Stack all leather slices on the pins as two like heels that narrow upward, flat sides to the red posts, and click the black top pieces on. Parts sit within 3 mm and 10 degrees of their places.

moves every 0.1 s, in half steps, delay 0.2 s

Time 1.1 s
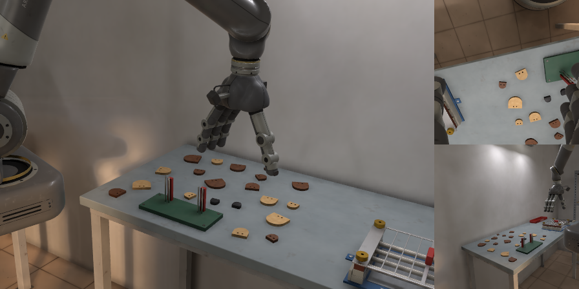C520 R517595489500600500431500572152t500408676i530590678m500590678r470590678e430481470

hold
Ri500503499r500503499
Ri500513494r500513494
Ri500520490r500520490
Ri500528483r500528483
Ri500521485r500521485
Ri500511491r500511491
Ri500505496r500505496
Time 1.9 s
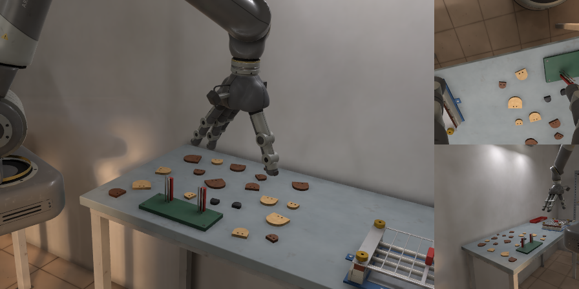C520 R516594489500600500431500572152t500407676i530616665m500590678r470616665e430481470

hold
hold
Ri500505496r500505496 B505500497
B517500489
B532499479
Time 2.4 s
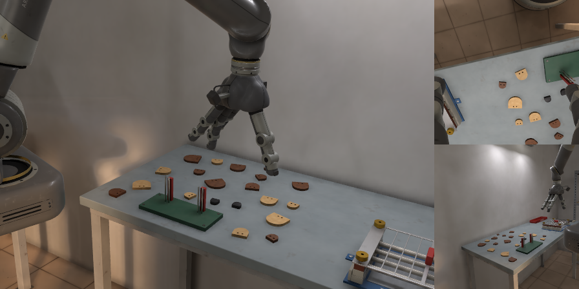C520 R517594489500600500431500572152t500407676i530622660m500590678r470622660e430481470

B544499470
R504502499 B552498466
B554498464
B550498468
B541499474
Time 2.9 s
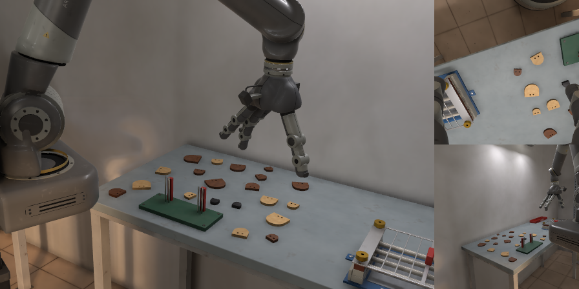C520 R536594489500600500439500579152t500407676i530625657m500590678r470625657e446481479

B527499482
R496498501 B512500492
hold
hold
hold
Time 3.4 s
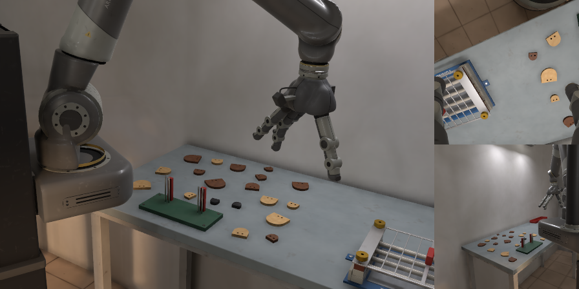C520 R551595489500600500444500583152t500407676i530625657m500590678r470625657e463481486

hold
hold
hold
R488500525500498500500t500507500m500493500
R474504554500492500500t500512500m500488500
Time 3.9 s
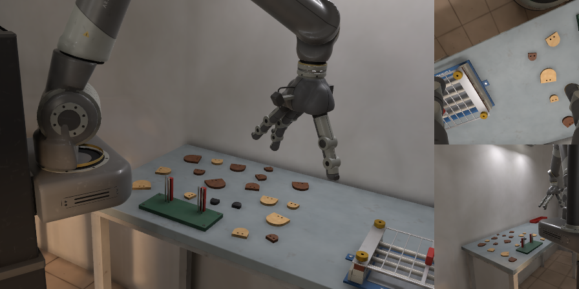C520 R551595489500600500444500583152t500407676i530625657m500590678r470625657e462481486

R462512578500480500500t500511500m500489500
R456520591500470500500t500509499m500490499
R455528597500462500500t500507499m500490499
R455532600500458500500t500507500m500489500
R453534601500456500500t500507500m500488500
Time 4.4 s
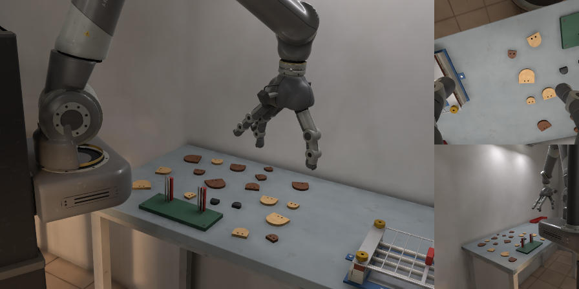C520 R542598508500600500431500572130t500421676i530625657m500574678r470625657e458480488

R452534599501454502500t500507500m500488500
R452534599501454502500t500508500m500488500
R454536598502456499500t500508500m500488500
R454538598502456499500t500508499m500488499
R452538596501454502500t500509499m500488494
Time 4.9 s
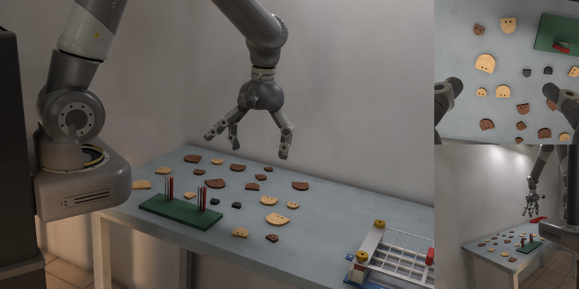C520 R529607535500600499407500536102t500431676i530625657m500556678r470625657e459481494

R455538597501454502500t500509499m500488488
R454540598503456501500t500510500m500494492
R454540598502456499500t500510501m500496493
R456542594502458499500t500510499
R456542591503464501500t500512492e517530556
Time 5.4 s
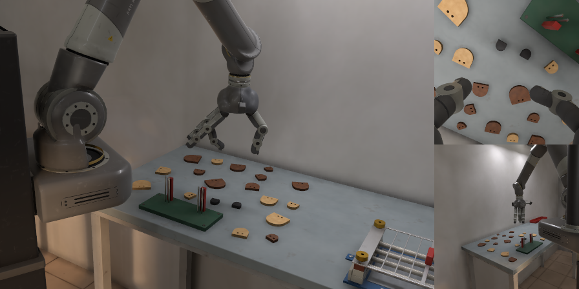C520 R516618562500600500400500494072t500444676i530625657m500539668r470625657e464486505

R459542585501470502500t500512487
R468536566502480499500t500508496i500499501m500495498r500499501
R479530544502492499500t500509503i500496504m500484495r500496504
R489516520t500499500i500500499m500501500r500500499
R497504507t500502496i500501499m500502501r500501499
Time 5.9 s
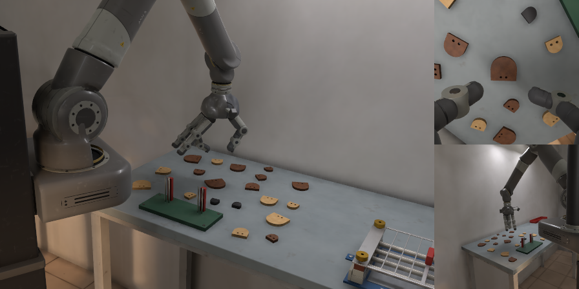C520 R505630584500600499406500466052t500459668i530624657m500535664r470624657e469494520

Rt500498493i500504497m500509503r500504497
Rm500505501
R500502500i500502498r500502498
R500510507m500501500
R499524516500498500500
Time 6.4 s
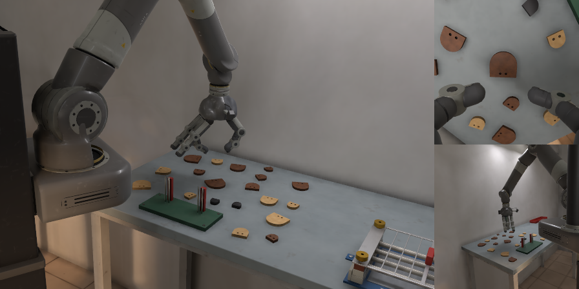C520 R505631586500600500406500466052t500461663i530624657m500537665r470624657e469495522

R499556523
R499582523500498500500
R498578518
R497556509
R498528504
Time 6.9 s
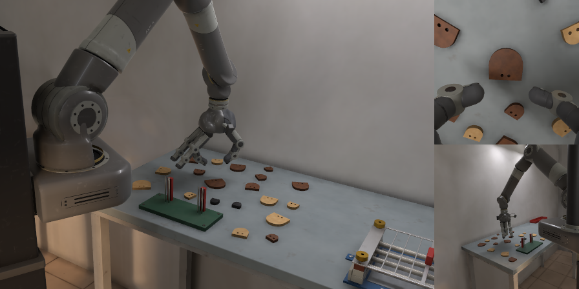C520 R504645591500600499406500465054t500460663i530625657m500537665r470625657e474502529

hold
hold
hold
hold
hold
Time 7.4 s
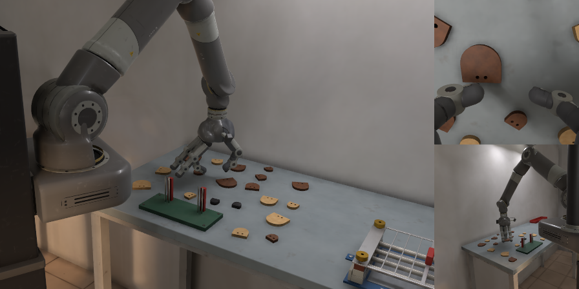C520 R504650592500600500406500465054t500460663i530625657m500537665r470625657e476507533

R529506507500496500500
R556512514500494500500
R566516518500492500500
R559514518500492500500
R536514509
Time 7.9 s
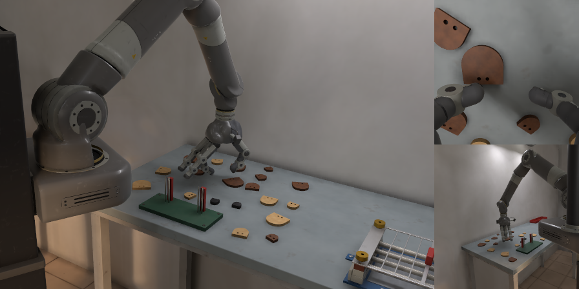C520 R512652594500600500408500462054t500460663i530625657m500537665r470625657e479510534

R512516504
R502514499
R500512500
R499514498e497506507
R500516500t500503497m500496495e498508508
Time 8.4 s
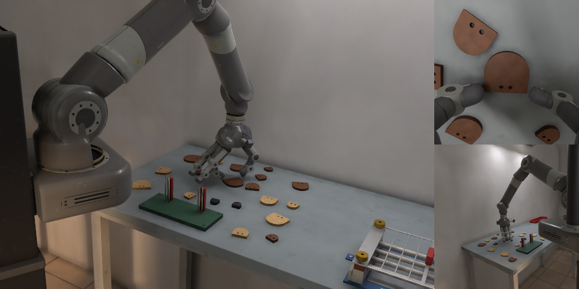C520 R518656596500600500409500459054t500460663i530625657m500537665r470625657e485516535

R498514501t500505495m500495495e502508506
R500512500e502506503
Rt500501500m500499500e501502502
Rt500500502i500497502m500494499r500497502
R499500498t500501503i500494505r500494505
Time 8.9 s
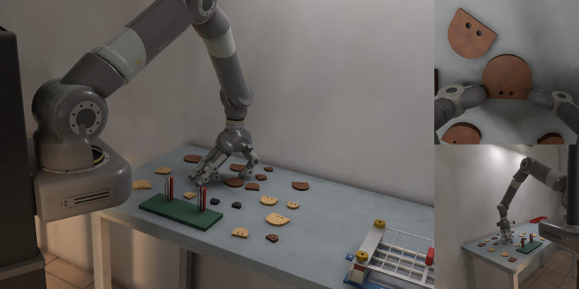C520 R518659596500600500409500459049t500463659i530625657m500535660r470625657e485518537

R499498498i500493506r500493506
R500498500m500495499
R500498500i500496503r500496503
R500498500
R500498500t500504498i500498502m500495498r500498502
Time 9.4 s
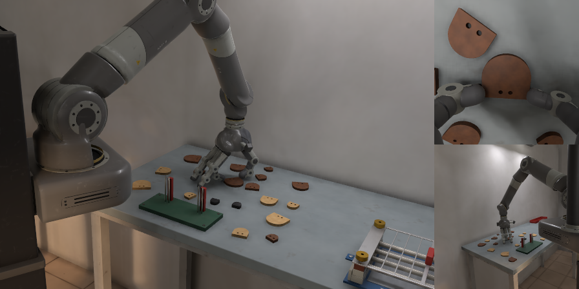C520 R518658596500600500409500459049t500462662i530617663m500534661r470617663e485518537

hold
Rt500505497i500497502m500495497r500497502
Ri500501499m500493497r500501499
Ri500501499m500492497r500501499
R499496498t500506498i500498501m500491497r500498501
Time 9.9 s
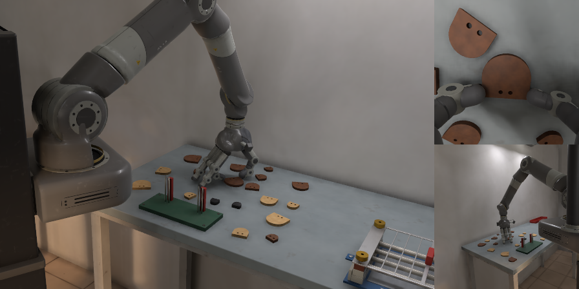C520 R518658596500600500409500459049t500462661i530614666m500534661r470614666e485518536

R498484497
R492470491t500507497i500495503m500490496r500495503
R469454470t500508497i500494504m500489496r500494504
R445442448i500493504m500488496r500493504
R429440433500506500500t500509496i500493504m500487495r500493504
